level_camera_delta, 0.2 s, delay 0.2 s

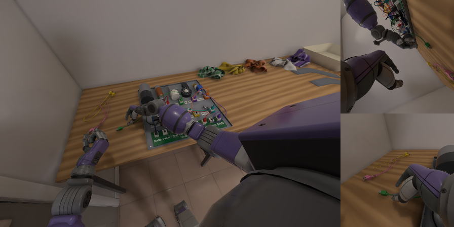R -242 525 388, -59 73 -35, -51 0 86, 13, tips 15 27 124, 16 66 125, 6 43 74, -10 40 66. L -322 409 237, -65 -4 76, -76 5 -65, 12, tips 15 -27 124, 15 -66 125, 6 -43 74, -10 -40 66. Base. Head -28 50. Camera 1409, 0 77 64, 100 0 0

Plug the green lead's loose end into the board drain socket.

R494503496500500500501t500500500i500501500m500500500r500500500 Lt500500500i500500501m500500500r500500500 B500500500
